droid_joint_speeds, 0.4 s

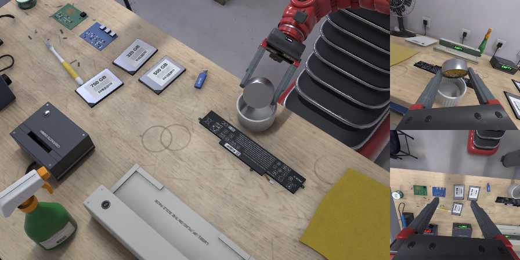R joints 77 34 -35 4 13 -37 -2, 609 -372 266, 0 0 -100, 0 100 0, 80. L joints -82 -5 29 24 -20 -31 -57, 604 4 89, 96 17 -21, 24 -91 33, 62. Torso joints 833. Camera 1087 307 862, -36 -38 -85, -66 75 -6

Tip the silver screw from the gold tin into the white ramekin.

[0.00, 0.00, 0.00, 0.00, 0.00, 0.00, 0.00, 0.00, 0.00, 0.00, 0.00, 0.00, 0.00, 0.00, 0.00, 0.42, 0.000]
